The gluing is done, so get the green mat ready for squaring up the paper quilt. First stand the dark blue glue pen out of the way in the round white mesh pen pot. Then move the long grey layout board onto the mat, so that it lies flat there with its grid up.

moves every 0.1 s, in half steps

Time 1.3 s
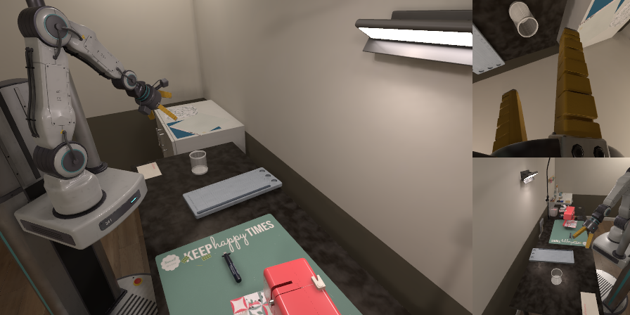C529 R422593519533570564432470567101e380507435

R502500496500500500460
R508504485500504502460
R518510468497512508460
R532518447497522512500
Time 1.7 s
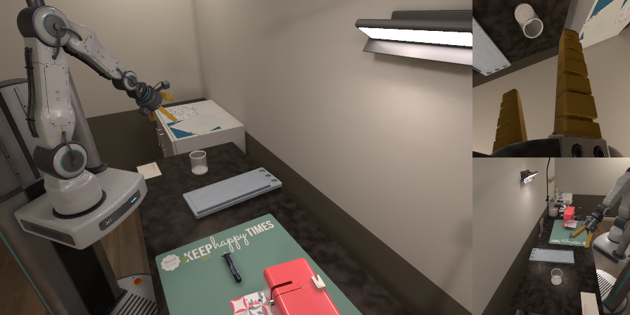C529 R425595514534572561438469572097e380507434

R542526430496528514460
R547528423494532515460
R547528423494532515462
R547528423496534516500
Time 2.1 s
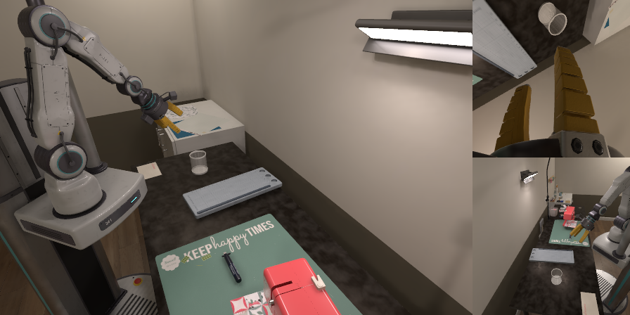C529 R433601501538577551457466584070e381506432

R547528423496534516500
R547528423496534514500
R545528422496534514500
R542528424496534514500
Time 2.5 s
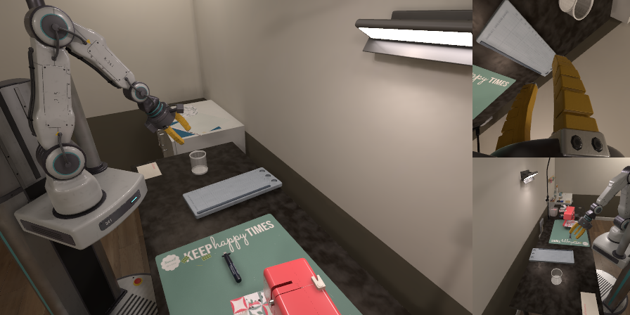C529 R442608483541583537488464593049e385507431

R542528424496534514500
R542528424498534514500
R540528426499534512500
R538528426499534512500
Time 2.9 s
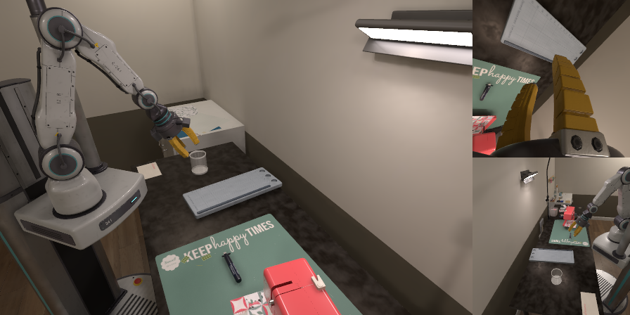C529 R450614469540588526516466593049e391508430

R539528424499534512500
R539530424499536512500
R537530424501536512500
R534530425501534512500
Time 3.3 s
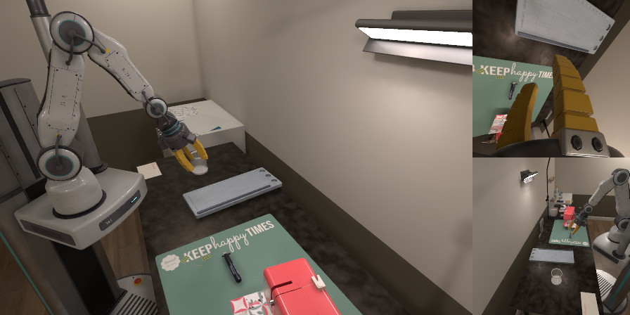C529 R458621454537592515544468584049e399510429

R534532425501534512500
R533532423501534512500
R533532421501534512500
R533534423501534512500
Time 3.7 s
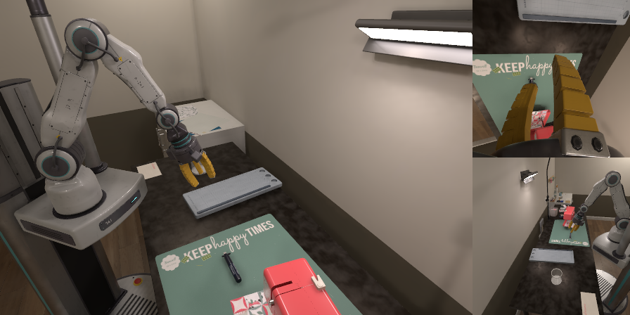C529 R465628439530595507567474569049e409514426

R531536423503536510500
R531538423503536510500
R533538421503534512500
R533538421503534512500
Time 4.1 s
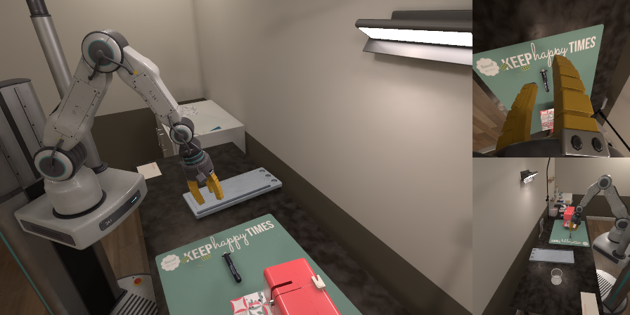C529 R472637423522597501585480548049e420521420

R533540421503534510500
R533544421503534510500
R535546421503534512500
R535546419503534512500
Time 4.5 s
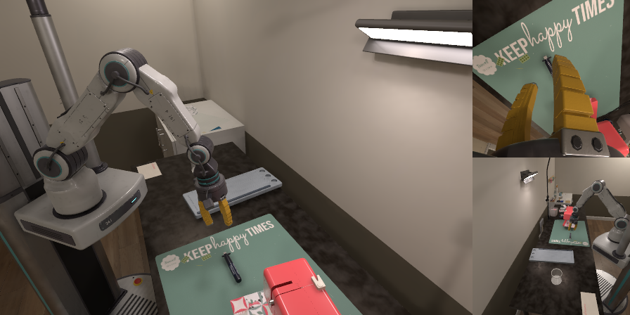C529 R479646408514599499595487527049e432531412

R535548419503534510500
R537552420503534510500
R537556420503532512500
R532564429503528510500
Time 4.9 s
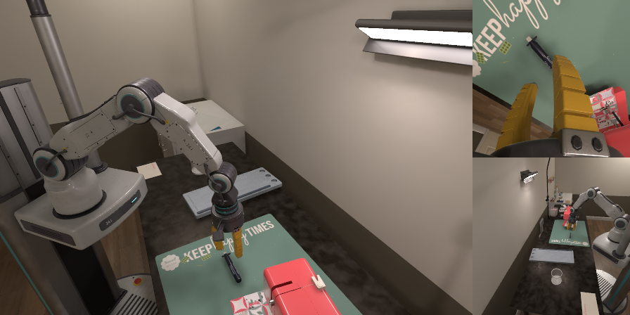C529 R488659389503600499600497498049e442547401

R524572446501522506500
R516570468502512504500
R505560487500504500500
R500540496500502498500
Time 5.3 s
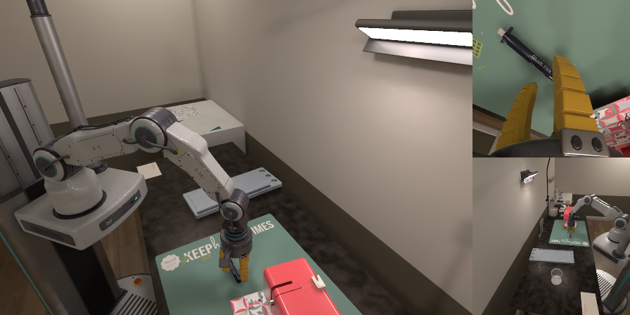C529 R491674383499600500599501490049e448563395

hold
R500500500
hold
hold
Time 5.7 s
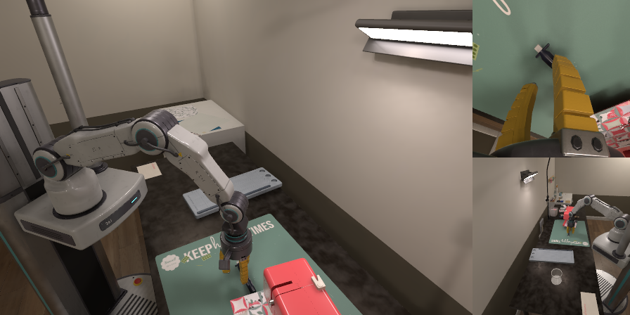C529 R491675383500600500599500489049e448564395

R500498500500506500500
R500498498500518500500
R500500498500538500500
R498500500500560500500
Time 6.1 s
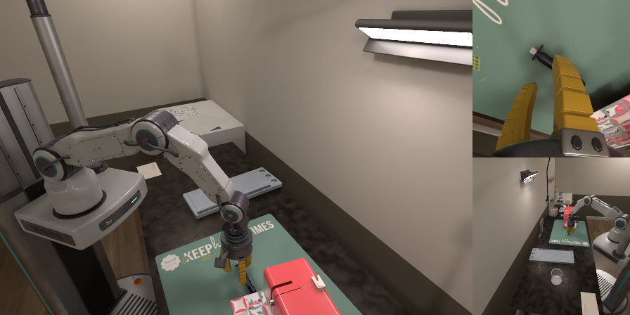C529 R491674383500600500597500474049e448564395

R498500500500574500500
R498500500500578500500
R500500504500562500500
R498500514500536500500
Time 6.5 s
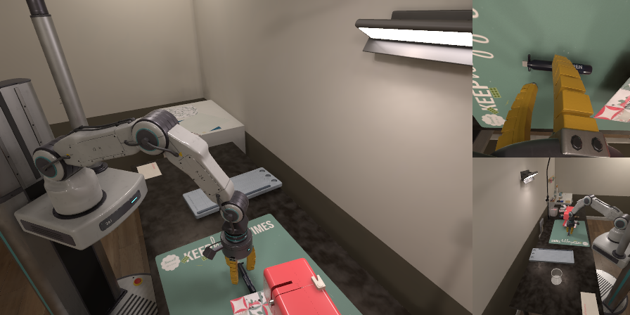C529 R491675384500600500568500426049e448564395

R497502524500526500500
R496502534500530500500
R496504536500532500500
R496504534500530500500
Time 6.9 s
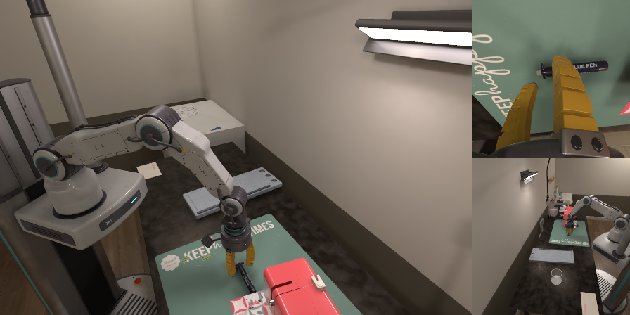C529 R491675390499600500552500414049e449564399

R497510526500522498500
R498518516500514500500
R499524506500506500500
R500528500
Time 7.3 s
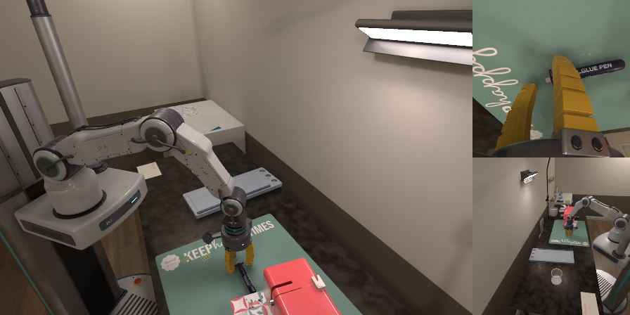C529 R491680394500600500541500409049e450566402

R498522500
R498508500500500500500
hold
R498502498500500500490
R498502498500500500490
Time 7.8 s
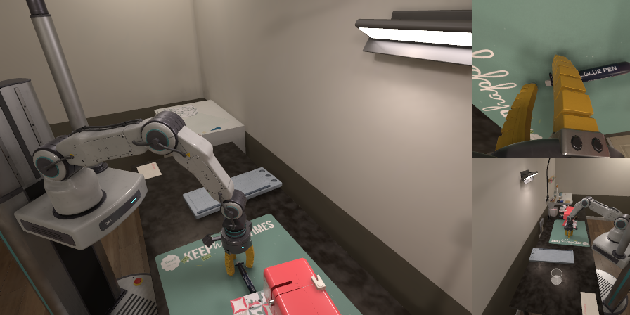C529 R491682395500600500541500409049e451568402

R498502498500500500490
R498502498500500500490
R498502498500500500490
R498502498500500500490
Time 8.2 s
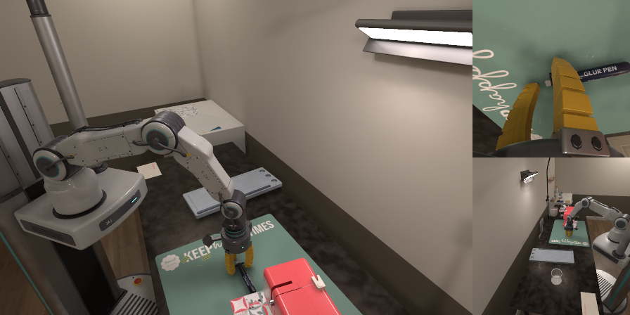C529 R491682395500600500541500409041e451568402

R498502498500500500490
R498502498500500500461
hold
hold
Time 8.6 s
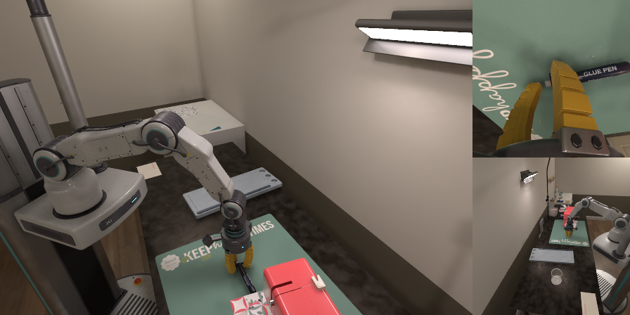C529 R490682395500600500541500409033e451568402

hold
hold
R500498498
hold
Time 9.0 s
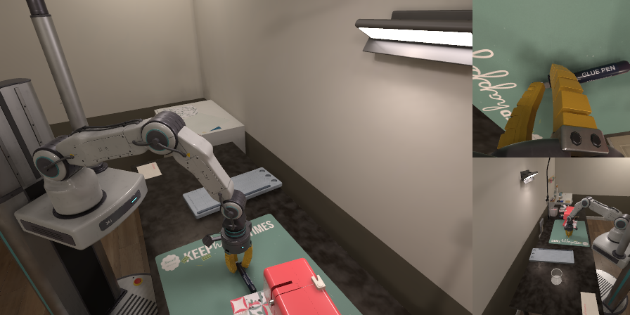C529 R490682395500600500541500409021e451568402

hold
hold
hold
R498474500
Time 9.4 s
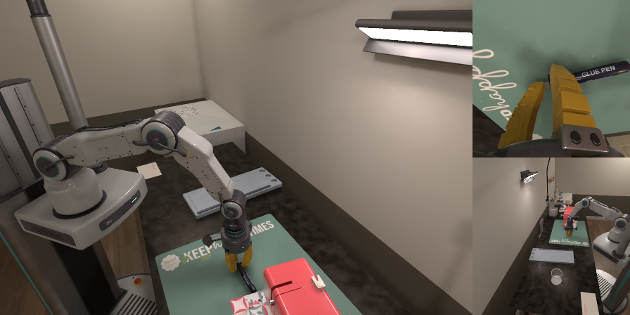C529 R490682394500600500541500409020e451568401

R498448502
R497432510500502498500
R492428521500504496500
R487434547499508490500
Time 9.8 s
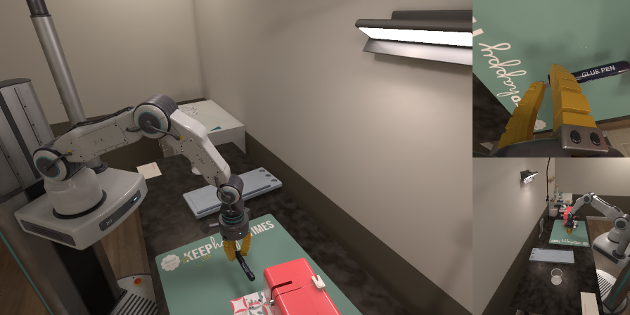C529 R490668397502600500539499408020e447556404

R480448574500512484500
R476462590502514480500
R473472596504514478500
R473476600506514479500
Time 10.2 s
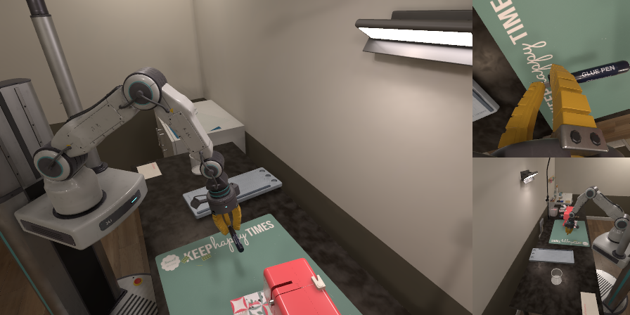C529 R485659416517599500529495405020e440542416

R475476602510514479500
R475476604512512479500
R473476604516512480500
R472476606518512480500
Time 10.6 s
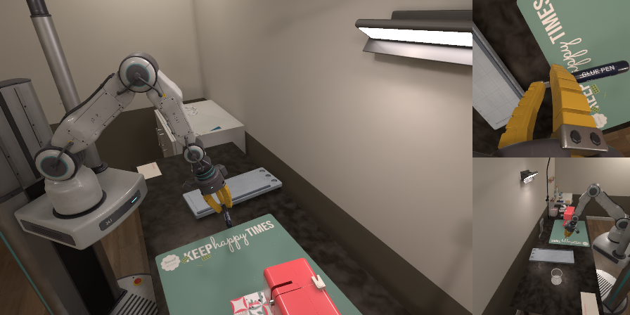C529 R479654438533594506519500402020e434535429

R472476606520510482500
R472476606524508484500
R472476606526508485500
R470476605528508487500
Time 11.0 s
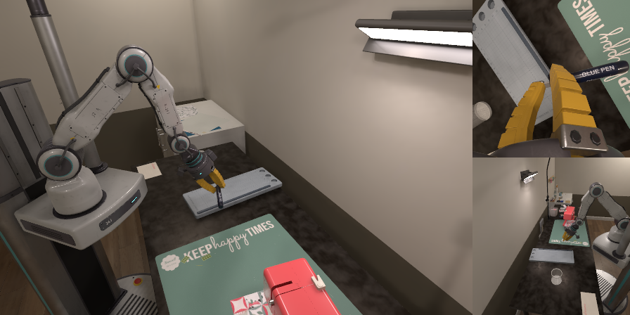C529 R474649457544588517513513402020e428532441

R470476605529506489500
R470476605531506491500
R472476606533506494500
R470476605534506498500
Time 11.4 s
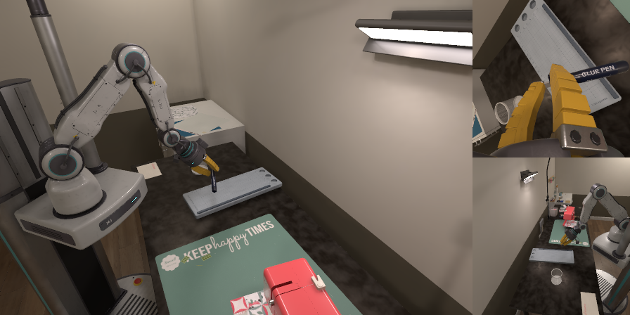C529 R467643483553577536509537407020e421532451

R471474603536506498500
R471474601536506500500
R471476601536504502500
R471478599538504504500
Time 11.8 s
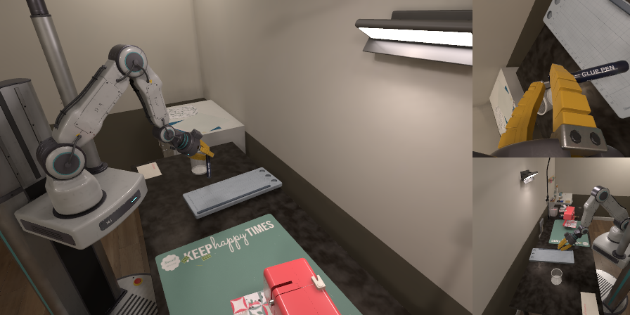C529 R461638506554565553504561421020e416533461

R471476597537504508500
R474476594535504510500
R474478592535502510500
R472478589535502510500
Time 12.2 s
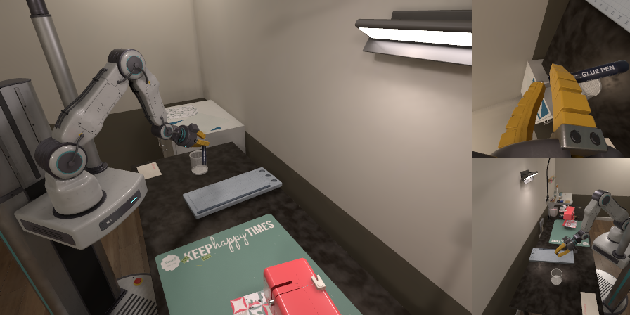C529 R455633527552552567497580440020e411537469

R472478588535502512500
R475476586535502514500
R477478580532502516500
R481484564525500513500
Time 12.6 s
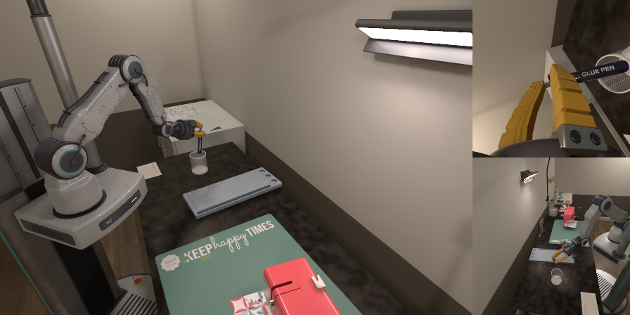C529 R450628546549539578487592463020e407542476

R485488545517500508500
R492492521510500505500
R498496504504500500500
hold
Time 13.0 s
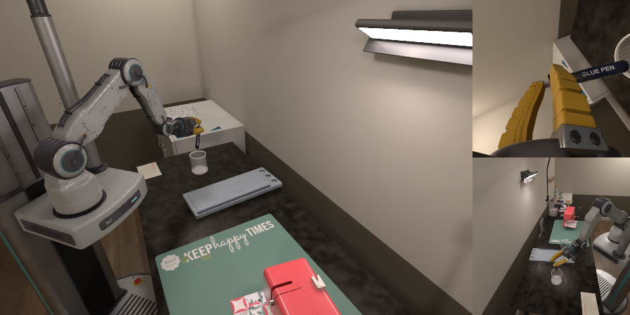C529 R448626553547534581483594470020e406545479

hold
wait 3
R503498494
hold
hold
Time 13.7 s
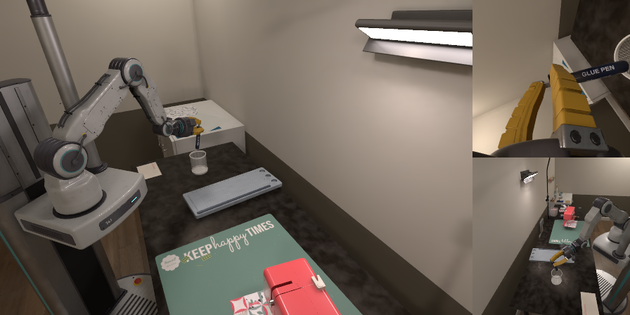C529 R448626552547534581483594470020e406545479

hold
R500518496
R499536494
R497548492
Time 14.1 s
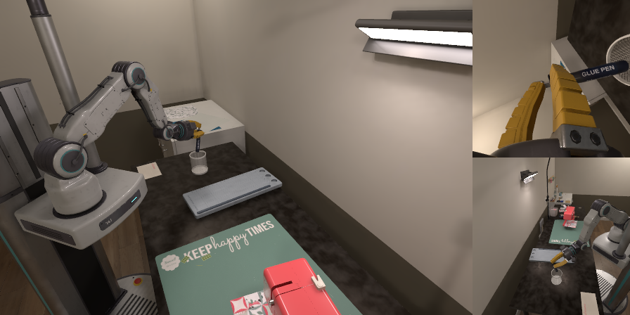C529 R448632552547534581483594470020e407548480

R495550489
R495552487
R495552487
R495552487
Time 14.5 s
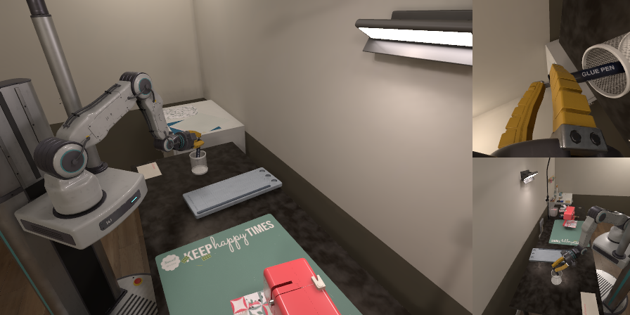C529 R447644550547534581483594470020e409557484

R495552489
R497546490
R499536492
R499518494
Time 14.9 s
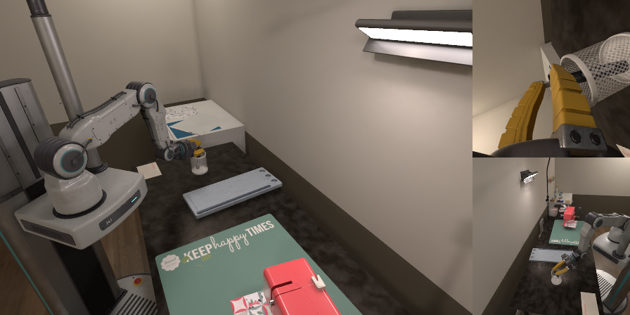C529 R446653548547534581483594470020e411566487

hold
R500500496
hold
R502500498500500500519
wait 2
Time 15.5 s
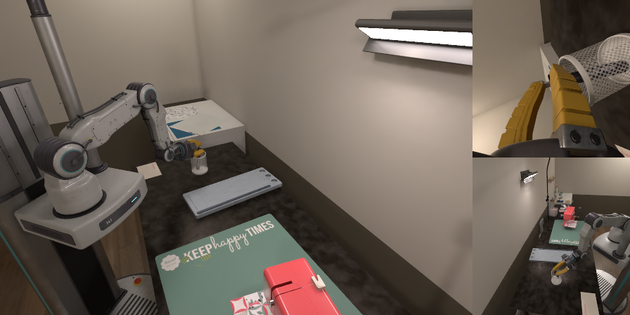C529 R446653548547534581483594470020e411567487

hold
hold
hold
hold
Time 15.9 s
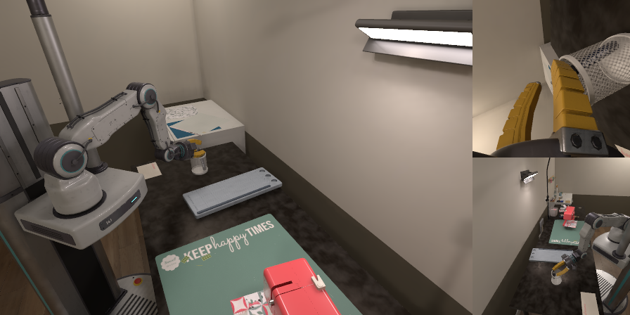C529 R446653548547534581483594470035e411567487

hold
hold
R498496496
R494482485
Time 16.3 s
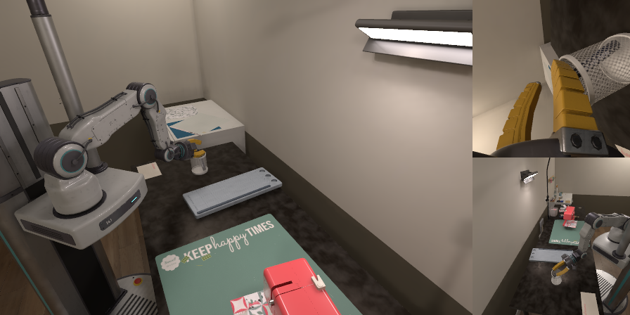C529 R446653548547534581483594470035e411567487

R489464475
R492440479
R505428487498500498540
R536446484493504493540
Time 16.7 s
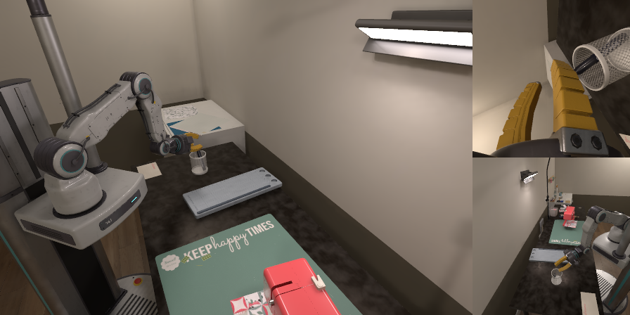C529 R444641544548534581484594470035e409555483

R565474475489506487540
R586494469486508482540
R594508464484508480540
R599514463482508480540
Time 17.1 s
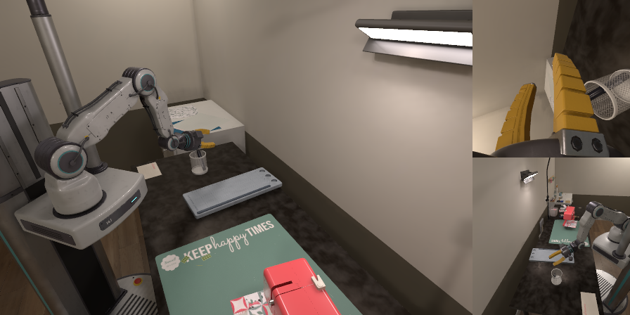C529 R461639538556536575494592461058e416553478

R599514463480508480540
R599512463480506480534
R597514460480506482500
R599514461480506484500
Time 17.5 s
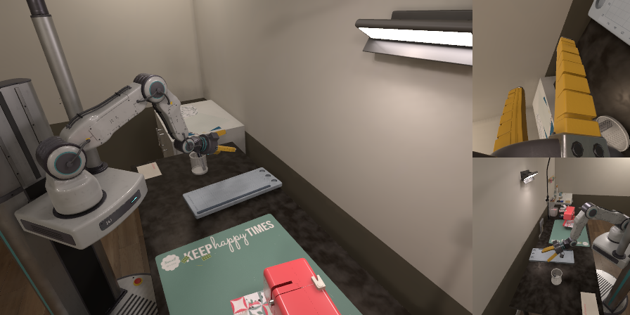C529 R483642531565537566505585447092e425558472

R599516461480506484500
R597516460480504484500
R595516460477504485500
R595518460477504485500
